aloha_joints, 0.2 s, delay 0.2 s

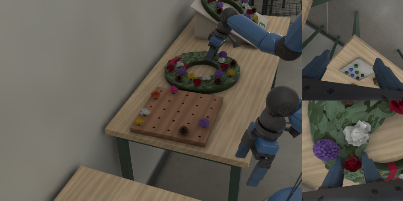R joints 61 19 82 8 -83 -23, 372 -673 785, 28 -21 -94, 61 80 0, 40. L joints -14 1 127 -5 -110 12, 453 137 887, 30 0 -95, 0 100 0, 94. Torso joints 636. Base. Camera 716 800 1618, -2 -81 -58, -99 8 -7
[-0.252, 0.013, 2.208, -0.079, -1.925, 0.214, 1.00, 1.060, 0.330, 1.438, 0.140, -1.446, -0.404, 0.43, 0.636, 0.000, 0.000, 0.000]

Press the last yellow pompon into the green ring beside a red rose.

[-0.249, 0.013, 2.207, -0.077, -1.925, 0.213, 1.00, 1.000, 0.324, 1.584, 0.122, -1.581, -0.341, 0.49, 0.636, 0.000, 0.000, 0.000]
